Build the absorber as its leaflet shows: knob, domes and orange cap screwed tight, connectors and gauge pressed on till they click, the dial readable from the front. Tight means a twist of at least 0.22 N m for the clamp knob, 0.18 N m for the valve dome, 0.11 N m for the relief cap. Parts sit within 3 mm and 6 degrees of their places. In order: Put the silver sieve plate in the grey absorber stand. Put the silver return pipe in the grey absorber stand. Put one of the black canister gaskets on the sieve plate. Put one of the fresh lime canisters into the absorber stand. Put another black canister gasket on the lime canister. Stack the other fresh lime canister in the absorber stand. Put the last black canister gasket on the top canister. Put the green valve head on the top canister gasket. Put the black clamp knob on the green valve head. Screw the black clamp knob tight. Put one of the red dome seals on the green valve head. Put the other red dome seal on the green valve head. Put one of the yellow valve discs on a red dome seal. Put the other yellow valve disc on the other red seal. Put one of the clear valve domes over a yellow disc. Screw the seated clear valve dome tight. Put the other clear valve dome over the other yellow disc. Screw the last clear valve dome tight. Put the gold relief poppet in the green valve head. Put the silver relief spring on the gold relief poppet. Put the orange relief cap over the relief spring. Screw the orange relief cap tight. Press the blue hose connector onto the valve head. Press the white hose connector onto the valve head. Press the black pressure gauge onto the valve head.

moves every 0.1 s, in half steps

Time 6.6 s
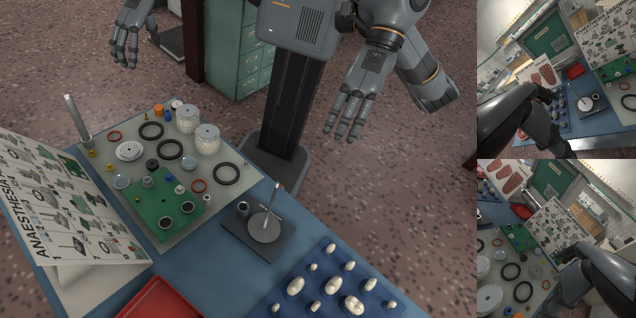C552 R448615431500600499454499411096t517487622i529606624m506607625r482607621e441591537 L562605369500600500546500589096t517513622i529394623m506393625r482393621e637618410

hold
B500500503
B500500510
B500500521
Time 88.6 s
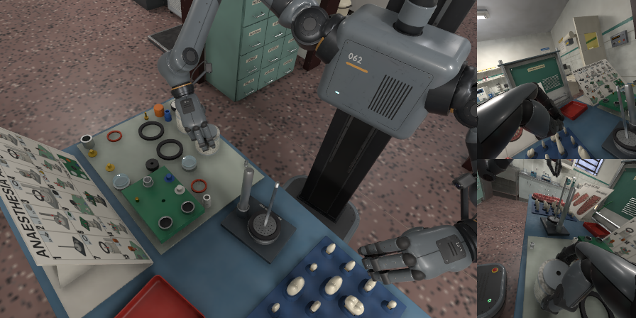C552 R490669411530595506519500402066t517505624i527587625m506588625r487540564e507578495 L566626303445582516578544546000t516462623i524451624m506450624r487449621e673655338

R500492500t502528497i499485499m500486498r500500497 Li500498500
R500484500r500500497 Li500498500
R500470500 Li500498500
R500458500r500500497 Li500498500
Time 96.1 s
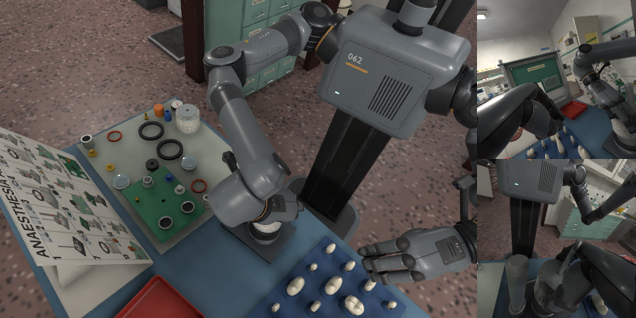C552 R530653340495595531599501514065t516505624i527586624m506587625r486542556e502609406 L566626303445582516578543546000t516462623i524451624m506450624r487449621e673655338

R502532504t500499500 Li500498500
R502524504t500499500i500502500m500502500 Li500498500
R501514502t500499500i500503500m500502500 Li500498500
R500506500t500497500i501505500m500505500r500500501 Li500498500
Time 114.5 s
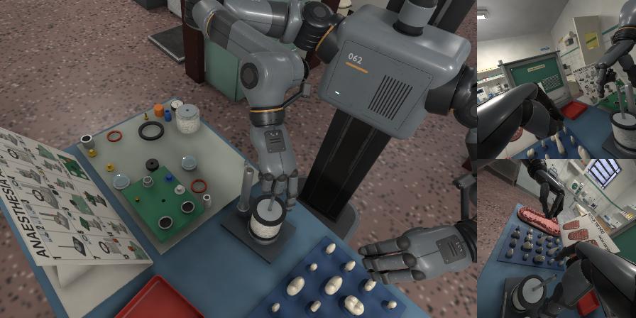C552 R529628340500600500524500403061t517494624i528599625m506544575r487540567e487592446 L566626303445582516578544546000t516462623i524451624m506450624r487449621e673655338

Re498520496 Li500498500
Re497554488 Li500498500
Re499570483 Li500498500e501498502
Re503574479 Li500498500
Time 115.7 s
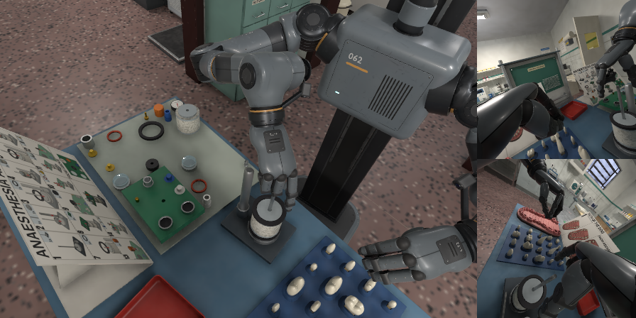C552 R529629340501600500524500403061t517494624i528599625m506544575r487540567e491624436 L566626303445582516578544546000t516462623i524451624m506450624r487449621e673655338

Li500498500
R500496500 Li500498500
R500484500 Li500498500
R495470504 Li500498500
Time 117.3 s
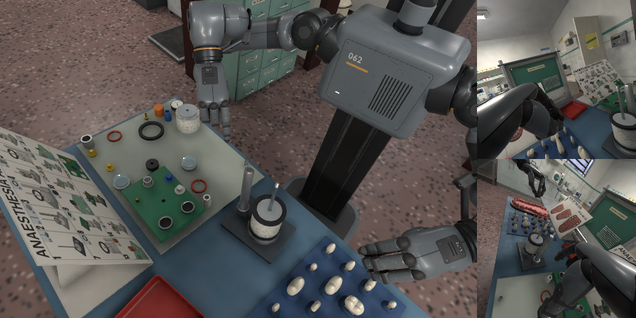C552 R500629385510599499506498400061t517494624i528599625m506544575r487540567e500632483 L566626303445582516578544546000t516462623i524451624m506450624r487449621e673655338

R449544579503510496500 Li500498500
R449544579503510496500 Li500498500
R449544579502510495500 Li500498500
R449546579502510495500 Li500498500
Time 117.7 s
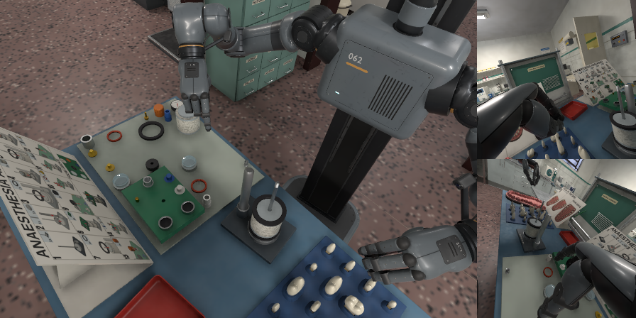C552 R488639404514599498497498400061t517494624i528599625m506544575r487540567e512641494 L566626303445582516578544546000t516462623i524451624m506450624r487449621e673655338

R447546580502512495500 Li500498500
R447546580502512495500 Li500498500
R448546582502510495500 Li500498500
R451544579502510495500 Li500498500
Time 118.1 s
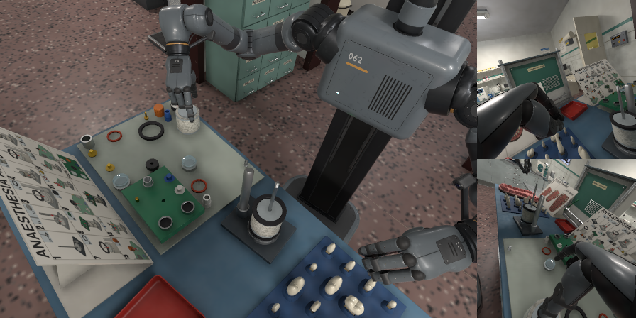C552 R479648419518598497490499401061t517494624i528599625m506544575r487540567e523646501 L566626303445582516578544546000t516462623i524451624m506450624r487449621e673655338

R455540572503510496500 Li500498500
R462532560503508496500 Li500498500
R473522541 Li500498500
R484512523502502499500 Li500498500
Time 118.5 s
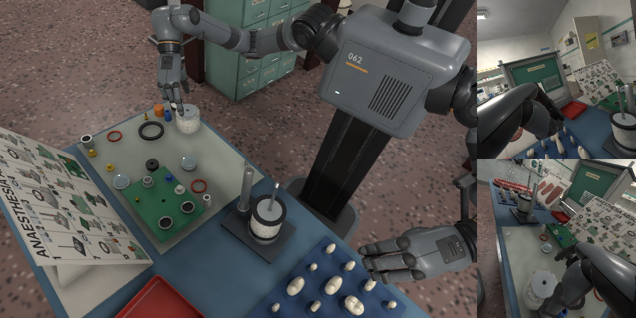C552 R470655433521598497484500401061t517494624i528599625m506544575r487540567e527647504 L566626303445582516578544546000t516462623i524451624m506450624r487449621e673655338

R495506509 Li500498500
Li500498500
Li500498500
R500500500 Li500498500
Li500498500
Li500498500
Li500498500
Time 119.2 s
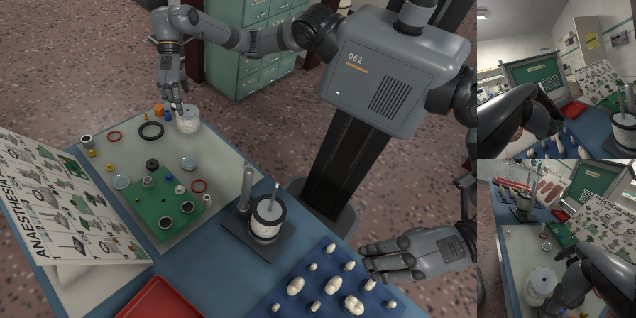C552 R470656433521598497484500401061t517494624i528599625m506544575r487540567e528647504 L566626303445582516578544546000t516462623i524451624m506450624r487449621e673655338

Li500498500
Li500498500
Li500498500
Li500498500
Rt500498500i500502500m500500508 Li500498500
Rt500496499m500507527 Li500498500
Rt500495498i500505499m500533545 Li500498500
Rt500495499i500503500m500557541 Li500498500
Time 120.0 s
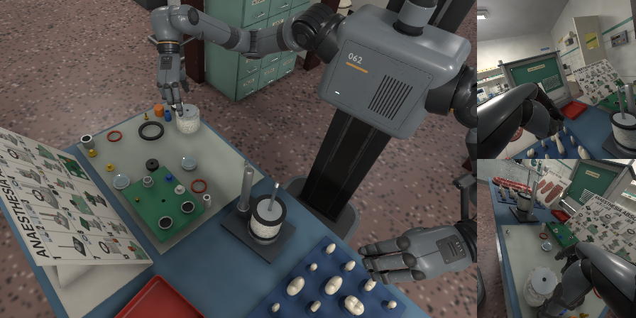C552 R470656433521598497484500401074t517490623i529603624m506559612r487540567e527647504 L566626303445582516578544546000t516462623i524451624m506450624r487449621e673655338

Ri500503500m500556523 Li500498500
Ri500502499 Li500498500
Rt500499500m500514499 Li500498500
Li500498500
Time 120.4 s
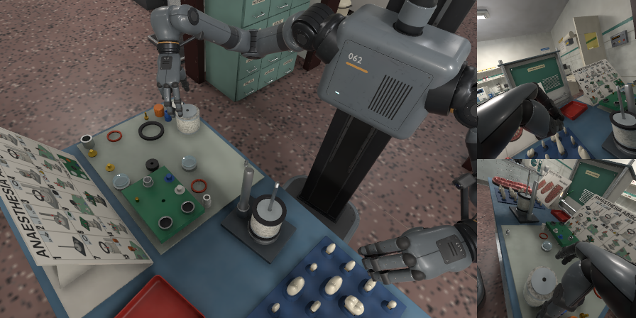C552 R470656433521598497484500401096t517487622i529606623m506606625r487540567e527647504 L566626303445582516578544546000t516462623i524451624m506450624r487449621e673655338

Li500498500
R502502499t500505502i500495502m500497500 Li500498500
R510506498m500495500 Li500498500
R515514495 Li500498500
R517530494 Li500498500
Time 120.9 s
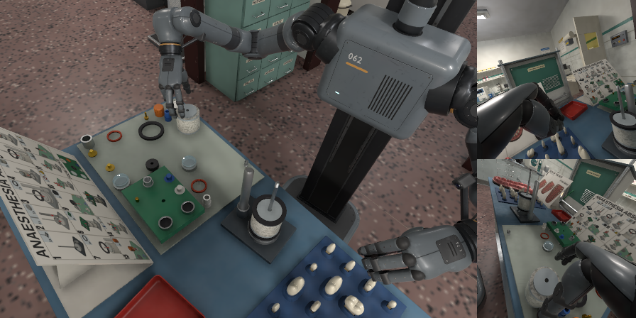C552 R471657433521598497484501401094t517491623i529601625m506602625r487540567e529648504 L566626303445582516578544546000t516462623i524451624m506450624r487449621e673655338

R515540495m500499500 Li500498500
R510544498 Li500498500
R504540500 Li500498500
R500530500 Li500498500
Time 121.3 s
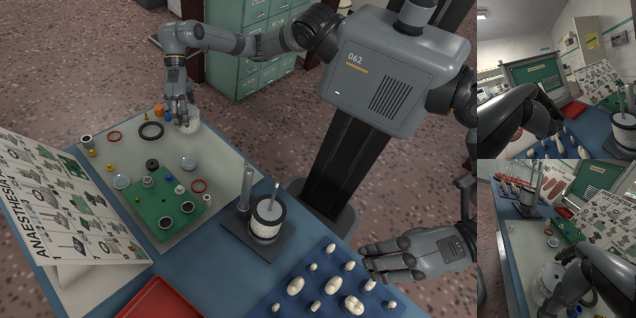C552 R474665432521598497484501401093t517492623i529601625m506602625r487540567e534651505 L566626303445582516578544546000t516462623i524451624m506450624r487449621e673655338

R500520500 Li500498500
Li500498500
R500502500 Li500498500
Rt500502501m500499500 Li500498500
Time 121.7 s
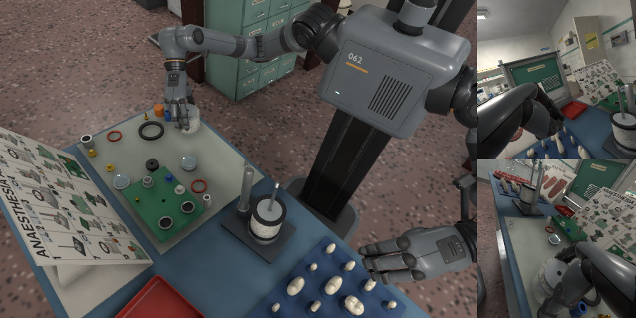C552 R474669432521598497484501401093t517492623i529601625m506602625r487540567e535651505 L566626303445582516578544546000t516462623i524451624m506450624r487449621e673655338

Rt500506500i500497499m500495500 Li500498500
Li500498500
Rt500502500i500497499m500495500 Li500498500
Rt500496500i500495500m500495500 Li500498500
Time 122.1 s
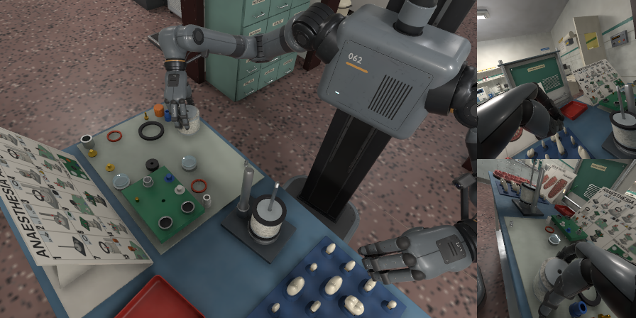C552 R474669432521598497484501401085t517496623i528597624m506597625r487540567e535651505 L566626303445582516578544546000t516462623i524451624m506450624r487449621e673655338

Ri499494500m500495500 Li500498500
Ri499494500m500495500 Li500498500
Ri500499500m500495500 Li500498500
Ri500501500m500495500 Li500498500
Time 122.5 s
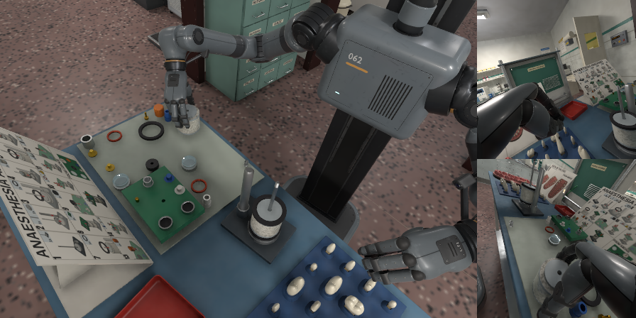C552 R474669432521598497484501401084t517491623i528592624m506592625r487540567e535651505 L566626303445582516578544546000t516462623i524451624m506450624r487449621e673655338

Rt500501500i500498500m500499500 Li500498500
Rt500509502i500494500m500497499r500500499 Li500498500
Rt500519503i499489500m500493499r500500497 Li500498500
Rt501528503i499487500m500488498 Li500498500
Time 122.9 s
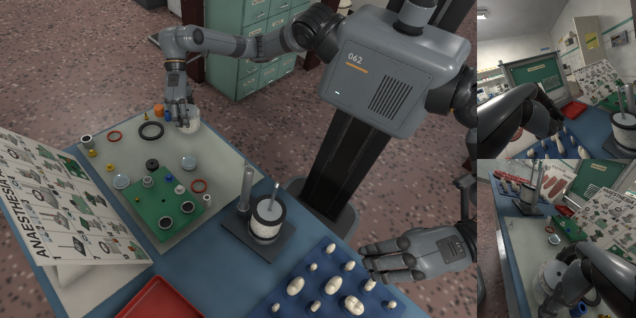C552 R474669432521598497484501401073t517498625i527587624m506588624r487540566e534651505 L566626303445582516578544546000t516462623i524451624m506450624r487449621e673655338

Rt501524502i499489500m500490499r500500497 Li500498500
Rt501523499i499485499m500487498r500500497 Li500498500
R500494500t501521499r500500497 Li500498500
R500486500m500486498r500500497 Li500498500
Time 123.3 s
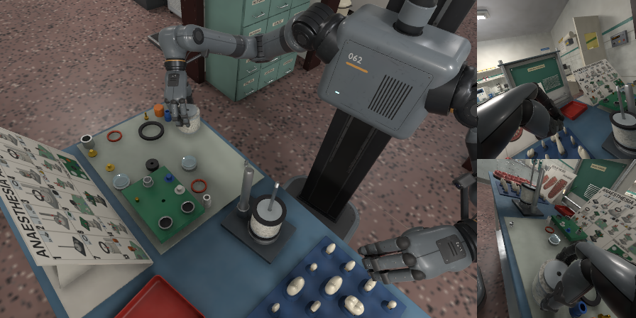C552 R474669432521598497484500401066t517504625i527586625m506586624r487540562e535651505 L566626303445582516578544546000t516462623i524451624m506450624r487449621e673655338

R499470498r500500497 Li500498500
R500456500 Li500498500
R500456500m500489498r500501497 Li500498500
R500466500 Li500498500
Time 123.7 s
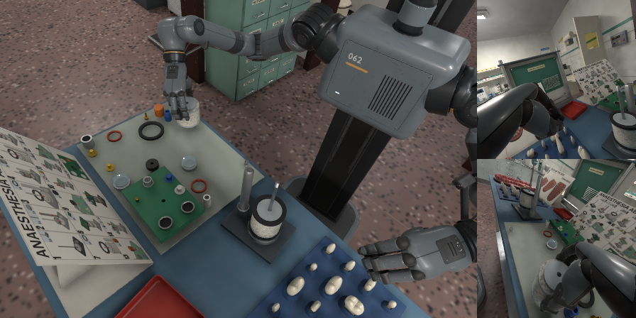C552 R473661432520598497484500401066t516503625i527585625m506585624r487540559e532650505 L566626303445582516578544546000t516462623i524451624m506450624r487449621e673655338

R500480500 Li500498500
R500492500r500501499 Li500498500
Li500498500
Li500498500
Li500498500
R500490500 Li500498500
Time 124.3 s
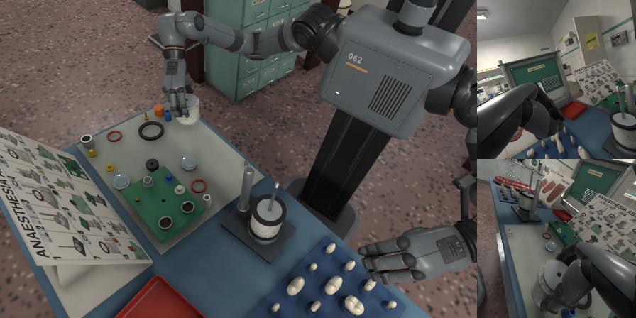C552 R473659432521598497484500401066t516503625i527585625m506585624r487542557e531649505 L566626303445582516578544546000t516462623i524451624m506450624r487449621e673655338

R502476499 Li500498500
R506458490 Li500498500
R516442477500498500500 Li500498500
R527438454500494500500 Li500498500
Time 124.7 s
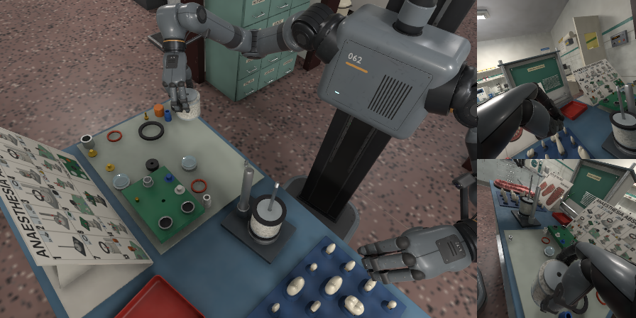C552 R475651430520598497485500401066t516503625i527585625m506585624r487542557e527647504 L566626303445582516578544546000t516462623i524451624m506450624r487449621e673655338

R541444432498492501500 Li500498500
R548450420498492501500 Li500498500
R553454415499492498500 Li500498500
R553456415499490498500 Li500498500
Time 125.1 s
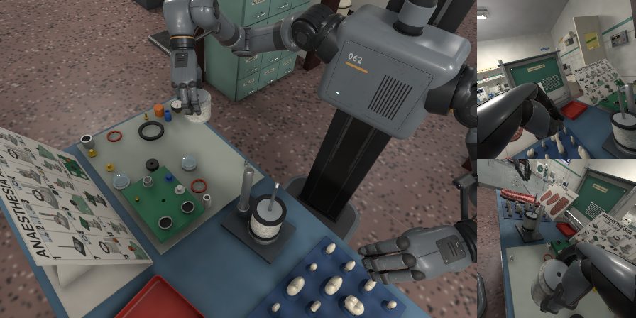C552 R483641416520598498490500401066t516503625i527585625m506585624r487542557e517643499 L566626303445582516578544546000t516462623i524451624m506450624r487449621e673655338

R551458416498490501500 Li500498500
R553456415498492501500 Li500498500
R553456415497492499500 Li500498500
R553456415497490499500 Li500498500
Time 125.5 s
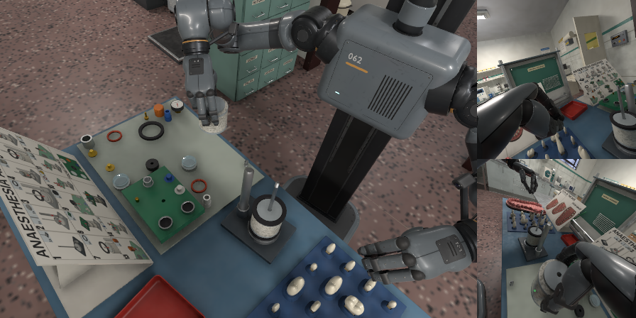C552 R495632397520598500497500400066t516503625i527585625m506585624r487542557e505635490 L566626303445582516578544546000t516462623i524451624m506450624r487449621e673655338

R550456414498490501500 Li500498500
R550456414498492501500 Li500498500
R552456414496492500500e456462421 Li500498500
R553456415496490500500e463470411 Li500498500
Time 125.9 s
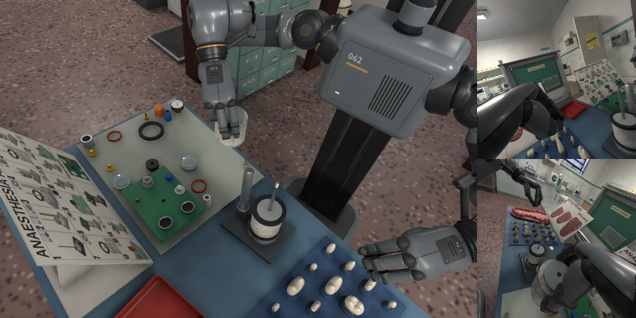C552 R507622377520598501504500400066t516503625i527585625m506585624r487542557e494624476 L566626303445582516578544546000t516462623i524451624m506450624r487449621e673655338

R552456414497490499500e467470403 Li500498500
R550456414497492499500e476472397 Li500498500
R552456414497492499500 Li500498500
R553456415496490502500 Li500498500
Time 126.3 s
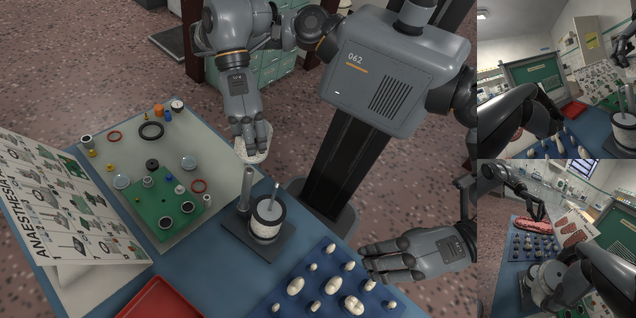C552 R518613358520598502511500401066t516503625i527585625m506585624r487542557e488617453 L566626303445582516578544546000t516462623i524451624m506450624r487449621e673655338

R553456415496490502500 Li500498500
R546470425497492499500 Li500498500
R538488440497494499500 Li500498500
R522506463 Li500498500
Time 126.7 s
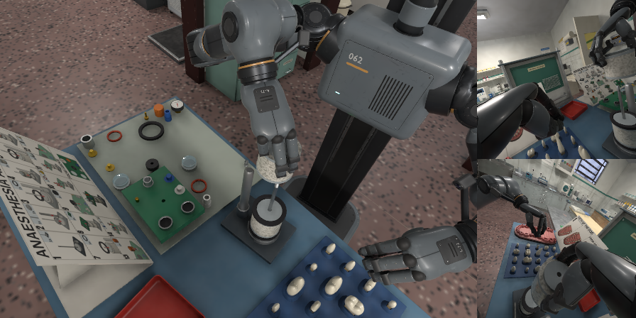C552 R528607343519598503517500401066t516503625i527585625m506585624r487542557e489612434 L566626303445582516578544546000t516462623i524451624m506450624r487449621e673655338

R508518485 Li500498500
R501518497 Li500498500
Li500498500
Li500498500
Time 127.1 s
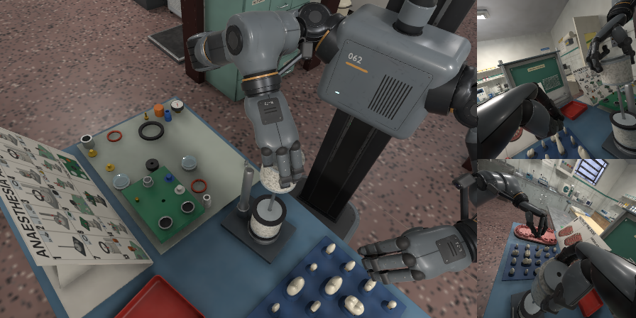C552 R529610340519598502518499402066t516503625i527585625m506585624r487542557e490614433 L566626303445582516578544546000t516462623i524451624m506450624r487449621e673655338

Li500498500
Li500498500
Li500498500
Li500498500
Li500498500
Li500498500
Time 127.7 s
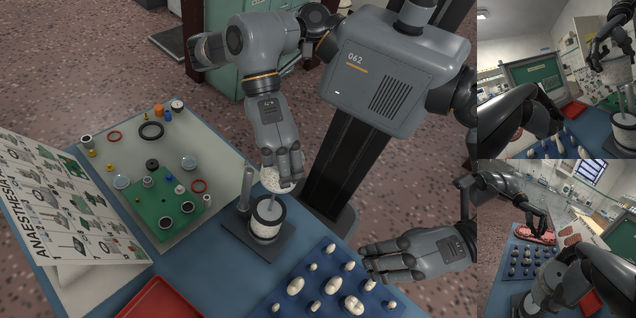C552 R529610340519598502518498402066t516503625i527585625m506585624r487542557e490614433 L566626303445582516578544546000t516462623i524451624m506450624r487449621e673655338

R501504502 Li500498500
R501512502 Li500498500
R501516502502500499500 Li500498500
R503516501 Li500498500
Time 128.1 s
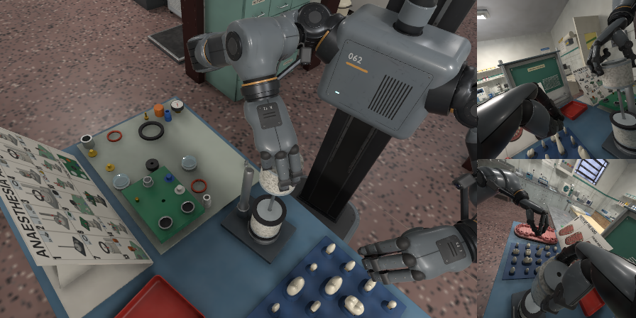C552 R530613340520598503518499402066t516503625i527585625m506585624r487542557e490615434 L566626303445582516578544546000t516462623i524451624m506450624r487449621e673655338

R503516501 Li500498500
R500514500 Li500498500
R498508501 Li500498500
Li500498500
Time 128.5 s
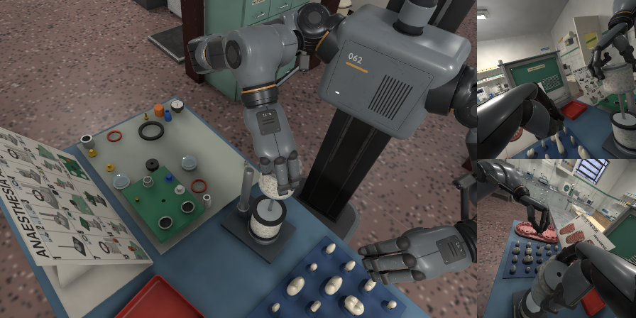C552 R530616340520598503518499402066t516503625i527585625m506585624r487542557e490617435 L566626303445582516578544546000t516462623i524451624m506450624r487449621e673655338

Li500498500
Li500498500
Li500498500
Li500498500
R500500500 Li500498500
R501510502 Li500498500
R501528502 Li500498500
R501550502 Li500498500
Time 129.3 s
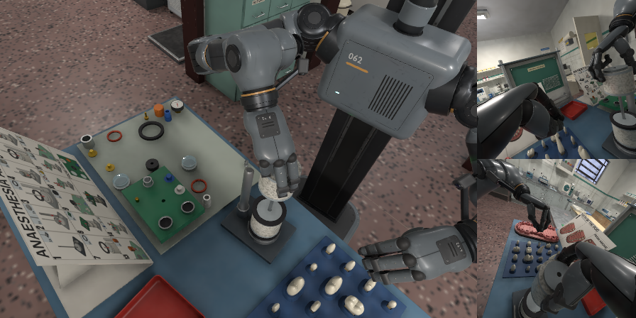C552 R530618340520598503518499402066t516503625i527585625m506585624r487542557e490619436 L566626303445582516578544546000t516462623i524451624m506450624r487449621e673655338

R501568502 Li500498500
R500576500 Li500498500
R501572502499500498500t501514501i500491500m500492499 Li500498500
R501556502t500503500i500498500m500498500 Li500498500
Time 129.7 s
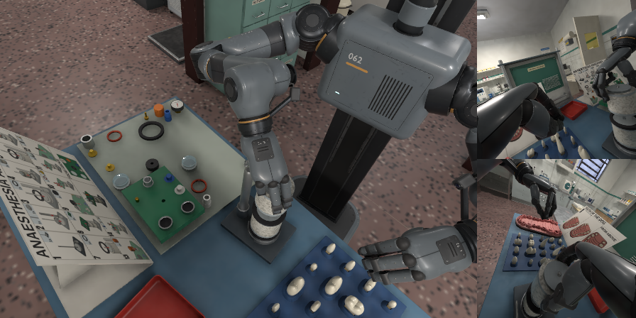C552 R530635340520598503518499402066t516503625i527585625m506585624r487542557e491626441 L566626303445582516578544546000t516462623i524451624m506450624r487449621e673655338

R500538500t500499500i500501500m500501500 Li500498500
R503524501t500499500i500501500m500501500 Li500498500
R501516502t500499501i500502500m500502500 Li500498500
Rt500498501i500503500m500502500 Li500498500
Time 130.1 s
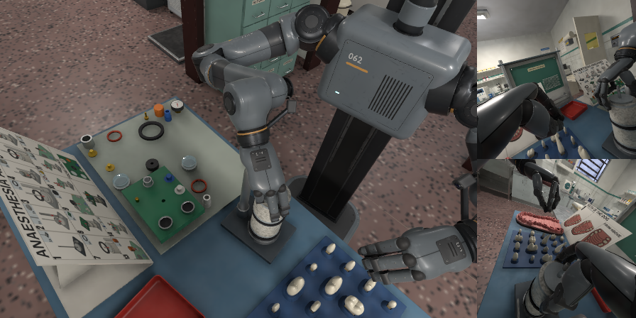C552 R530641340520598502518499402070t516501624i527587625m506587624r487542557e492629443 L566626303445582516578544546000t516462623i524451624m506450624r487449621e673655338

R500504500t500493499i501509500m500510500r500499502 Li500498500
Rt501489497i501512500m500516500r500499505 Li500498500
Rt501488496m500513500r500498506 Li500498500
Rt501493498m500505500r500499506 Li500498500
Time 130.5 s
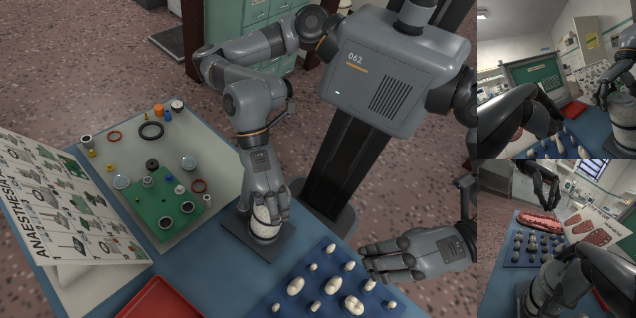C552 R530642340520598502518499402094t517490623i528599625m506602625r487541561e492629443 L566626303445582516578544546000t516462623i524451624m506450624r487449621e673655338

R500496500t500499500r500500505 Li500498500
R501484502t500504501 Li500498500
R498464501t500505502r500500502 Li500498500
R496438502 Li500498500
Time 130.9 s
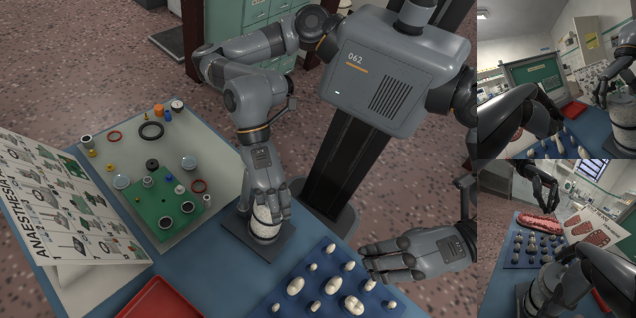C552 R530638340520598502518499402094t517491623i528600625m506602625r487540566e492628442 L566626303445582516578544546000t516462623i524451624m506450624r487449621e673655338

R489424510501498502500t500503501m500499500 Li500498500
R468432531501494502500 Li500498500
R444450551502490499500m500499500 Li500498500
R429476565501488497500 Li500498500
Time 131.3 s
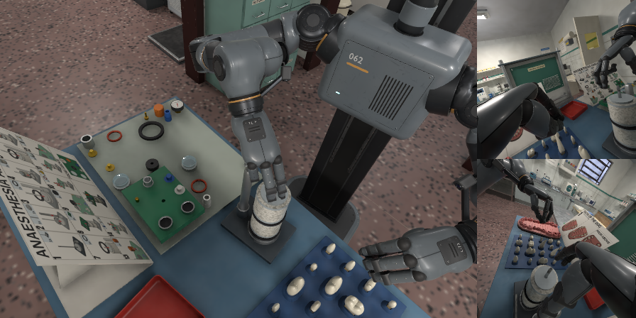C552 R525625344520598503521499402091t517493624i528600625m506601625r487540567e489621445 L566626303445582516577544546000t516462623i524451624m506450624r487449621e673655338

R421496571502486499500 Li500498500
R417508572502486499500 Li500498500
R419516572502486499500 Li500498500
R421524572502484499500 Li500498500
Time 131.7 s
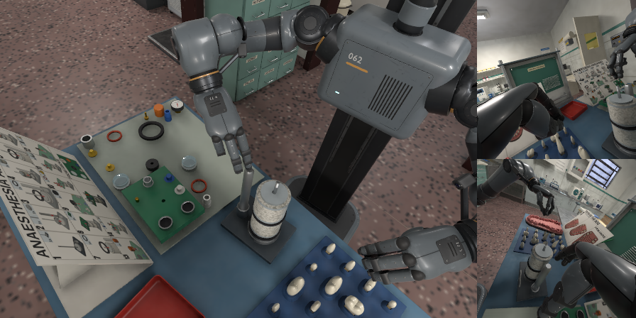C552 R506624362520598506532499405091t517493624i528600625m506601625r487540567e489622459 L566626303445582516578544546000t516462623i524451624m506450624r487449621e673655338

R422532570504484500500 Li500498500
R423542567504486500500 Li500498500
R425548566502486499500 Li500498500
R428550567502486499500 Li500498500
